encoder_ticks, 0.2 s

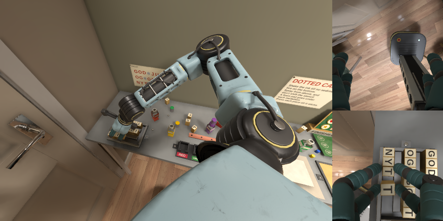R joints 99 49 -121 121 56 -46 144, 473 -115 83, 41 27 -87, 54 -84 0, 16, tips 19 -16 131, 19 16 131, -19 18 131, -19 -18 131. L joints 152 81 -120 141 120 -103 151, 282 259 297, 0 0 -100, 0 -100 0, 112, tips 19 66 131, 19 -66 131, -19 -66 131, -19 66 131. Torso joints 697. Base. Head -46 50. Camera 107 -54 593, 45 -46 -77, -71 -70 0
3176,2610,668,3427,2691,1530,3688,16,19,-16,131,19,16,131,-19,18,131,-19,-18,131,3773,2968,683,3650,3413,882,3764,112,19,66,131,19,-66,131,-19,-66,131,-19,66,131,697,0,0,2048,1530,2617

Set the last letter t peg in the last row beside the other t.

3144,2605,689,3428,2645,1503,3743,16,19,-16,131,19,16,131,-19,8,128,-19,-8,128,3773,2969,684,3650,3414,881,3764,112,19,66,131,19,-66,131,-19,-66,131,-19,66,131,697,0,0,2048,1531,2617
